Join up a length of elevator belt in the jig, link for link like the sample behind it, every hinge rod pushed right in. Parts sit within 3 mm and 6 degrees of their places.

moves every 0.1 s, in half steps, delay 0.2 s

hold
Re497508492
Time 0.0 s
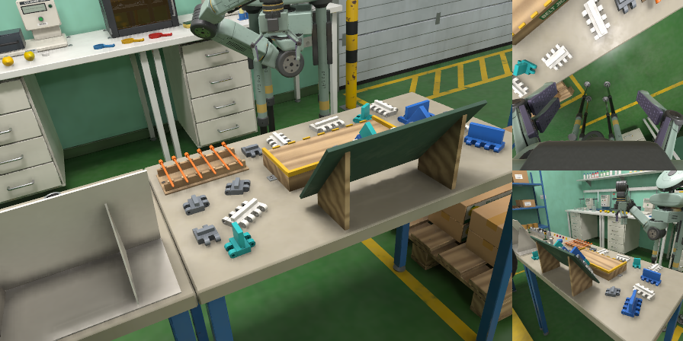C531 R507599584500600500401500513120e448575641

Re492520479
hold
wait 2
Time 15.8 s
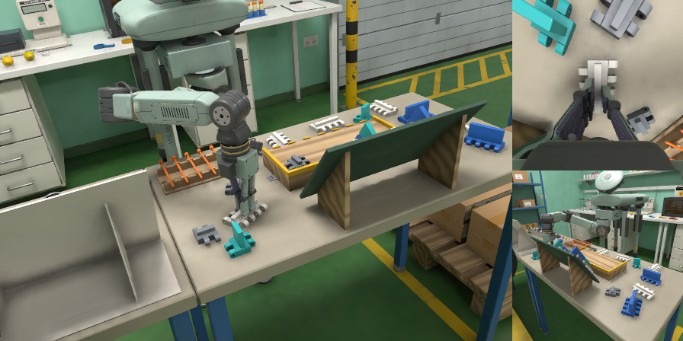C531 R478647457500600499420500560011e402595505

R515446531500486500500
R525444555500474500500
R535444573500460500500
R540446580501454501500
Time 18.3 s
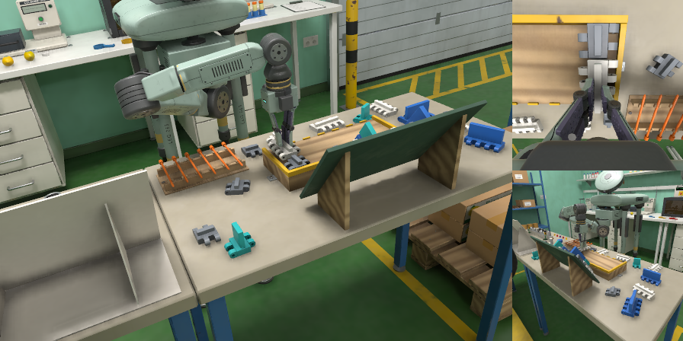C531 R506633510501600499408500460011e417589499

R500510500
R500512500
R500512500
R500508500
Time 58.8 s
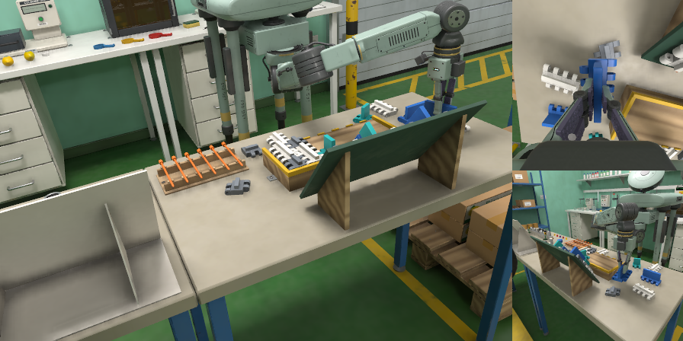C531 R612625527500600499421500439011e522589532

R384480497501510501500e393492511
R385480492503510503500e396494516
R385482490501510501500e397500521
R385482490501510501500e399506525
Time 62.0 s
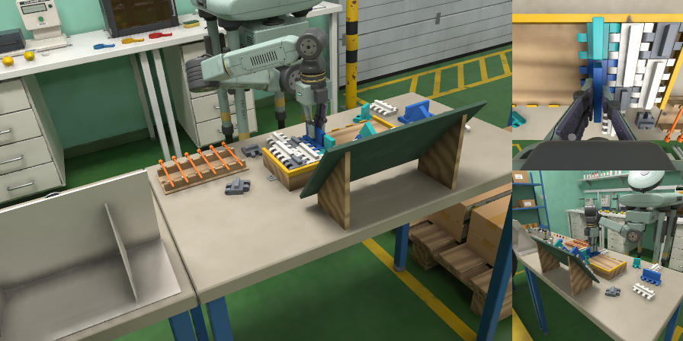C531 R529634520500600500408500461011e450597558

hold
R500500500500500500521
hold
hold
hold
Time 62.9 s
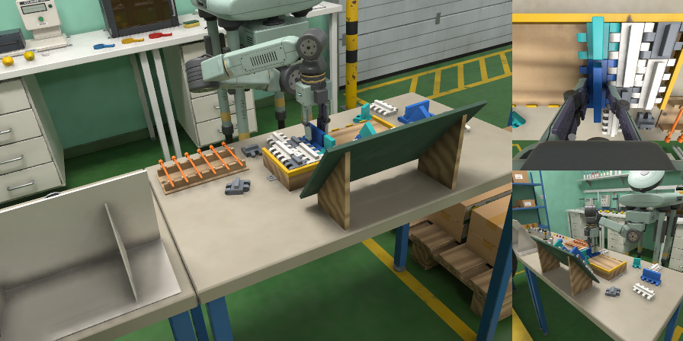C531 R529634519500600500408500461032e451597558

R492446503500504500500
R479446510500524500500
R466458515500546500500
R458474515500562500500e477464553
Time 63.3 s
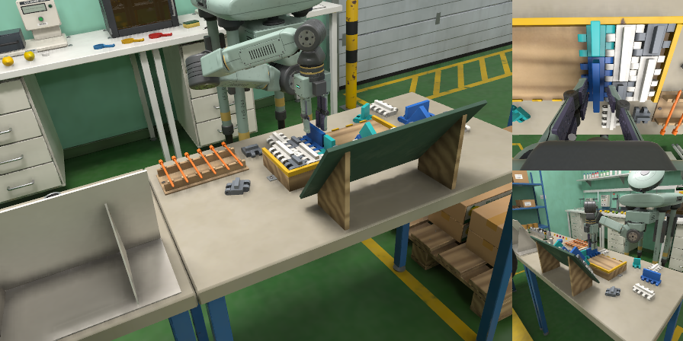C531 R527626520500600500406500467033e451593560

R458486515500570500500e477464558
R458494518500570500500e477476556
R455498518500572500500e476490549
R451502519503572500500e473504543
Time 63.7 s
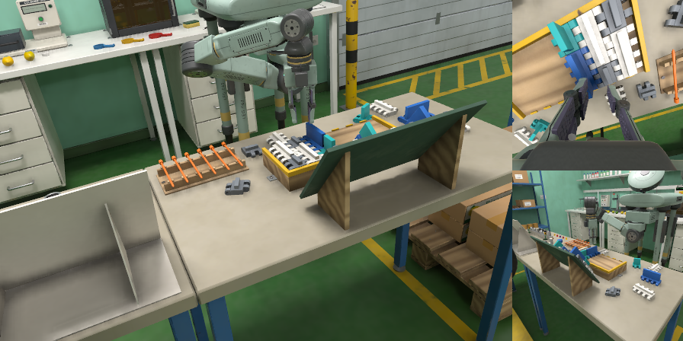C531 R519622524500600499401500513032e446587571

R448506519503572500500e473502549
R444516521500572500500
R437524525500570500500
R427536530500568500500
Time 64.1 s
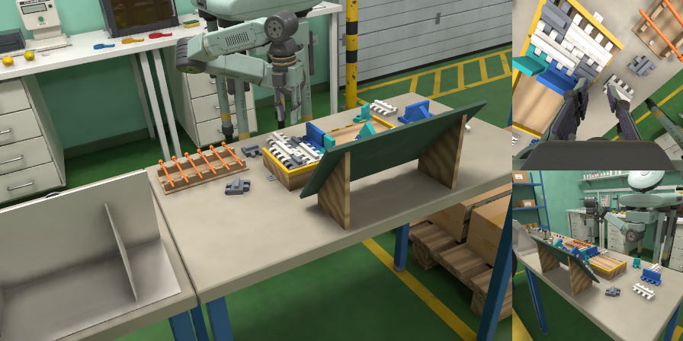C531 R508623528500600500420500560032e440587582

R417546534501566501500
R410554536501554501500
R412556534500538500500e472530593
R434554525500520500500e483518575
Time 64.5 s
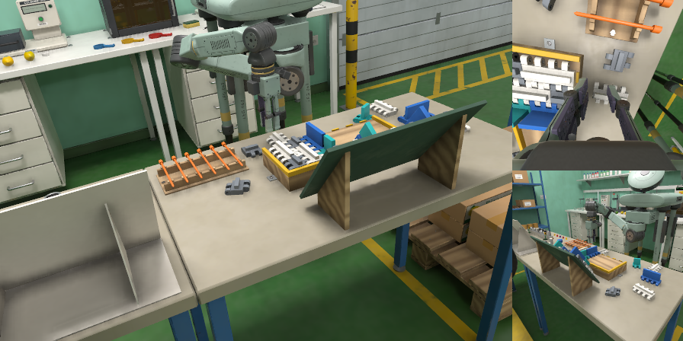C531 R491632534500600500454500589032e432590600

R461548518500508500500e493510548
R485530507
R496512502
hold
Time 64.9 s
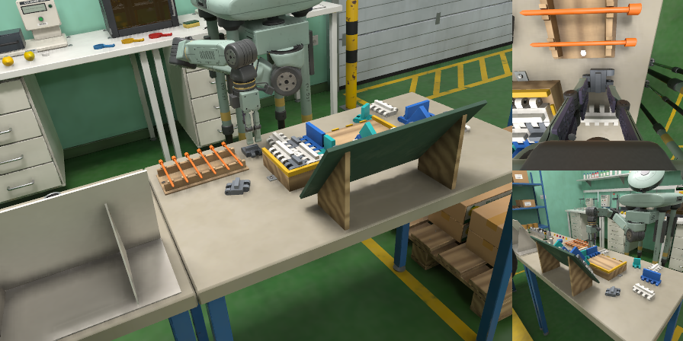C531 R482642538500600500463501593032e430594611

hold
R500510497501500501500
R500520497
R499526499
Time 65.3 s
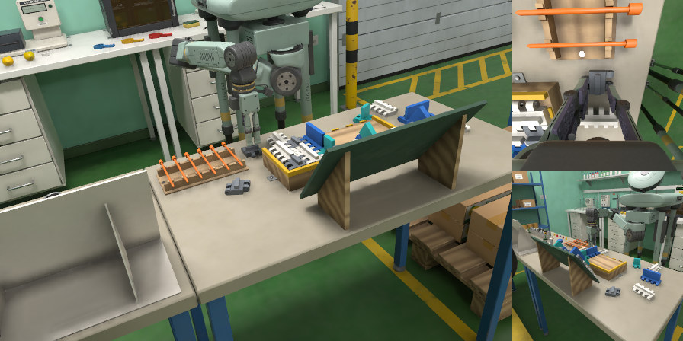C531 R482642538500600500463500593032e430594611

R500524500
R500516500
R500508500500500500467
hold
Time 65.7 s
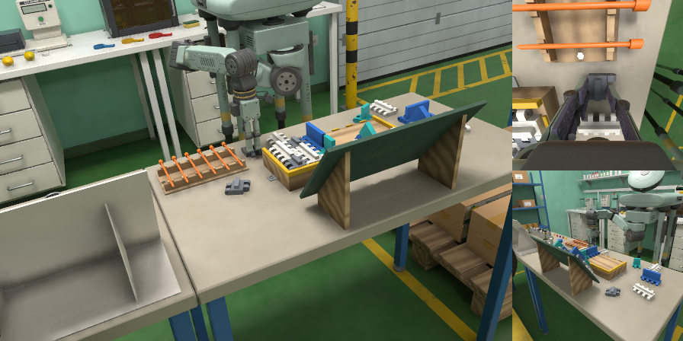C531 R482647537500600500463500593032e429596610

hold
hold
hold
hold
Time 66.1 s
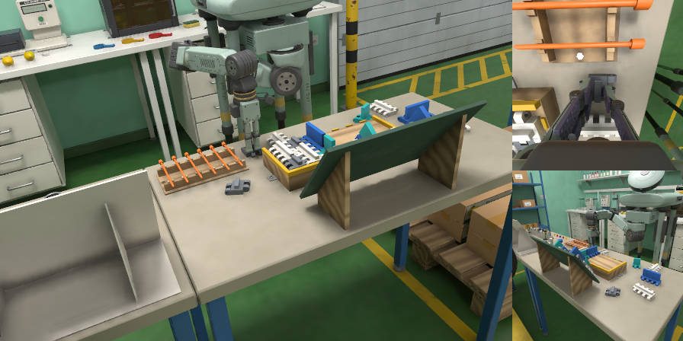C531 R482647538500600500463500593012e429596610

hold
hold
R501496499
R504474498
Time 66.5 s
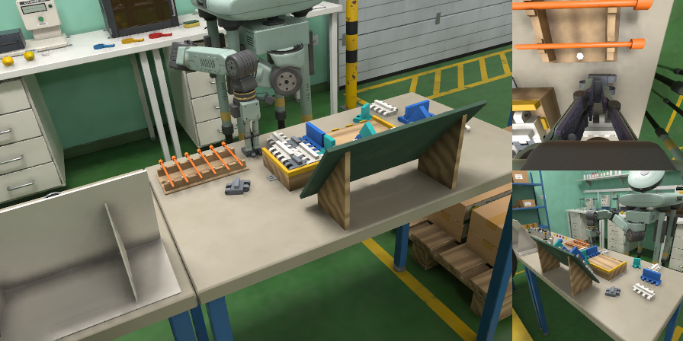C531 R482647538500600500463500593011e429596610

R513450498500494500500
R535432495500476500500
R561424492500454500500
R579422490500438500500
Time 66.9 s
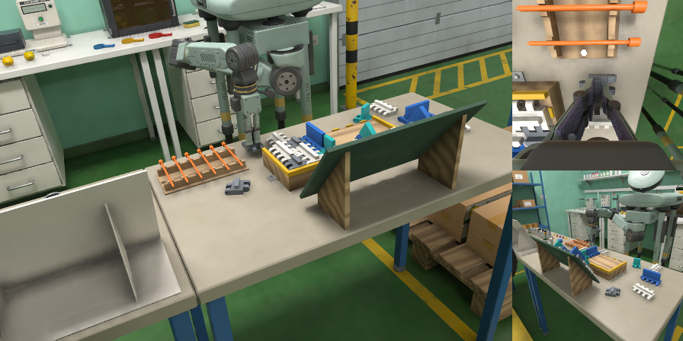C531 R485639537500600500457500590011e430593608

R583426488500430500500e528472419
R583428488501428499500e534472416
R583432488501428499500e535490403
R583444488500426500500e539500399
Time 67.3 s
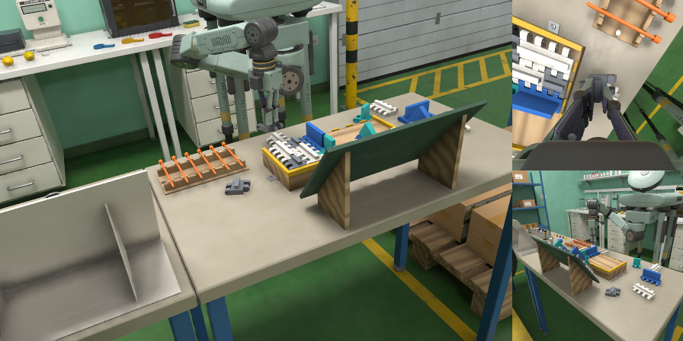C531 R501623535500600500421500561011e436587592

R583462488500426500500
R585482487500426500500
R585498487500428500500
R583510488500428500500e551514418
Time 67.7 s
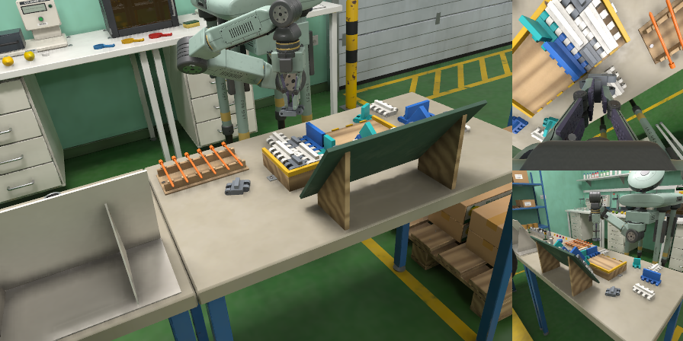C531 R518614533500600500401500513011e445587572

R576516490501434499500e547510434
R566540492500448497500e534512453
R548566493499466499500e518522467
R528574497499484499500e502530480
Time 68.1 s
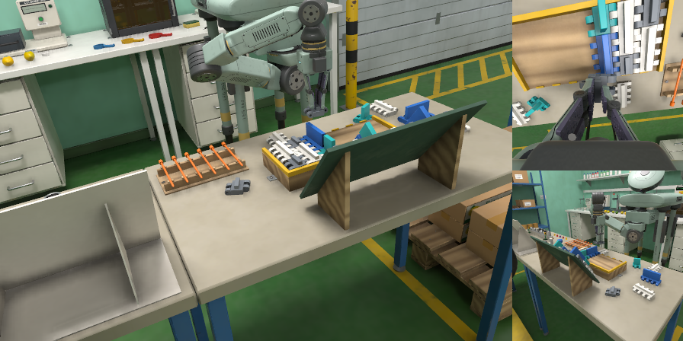C531 R534618531499600501405500467011e455589558

R513562498
R503536500
hold
hold
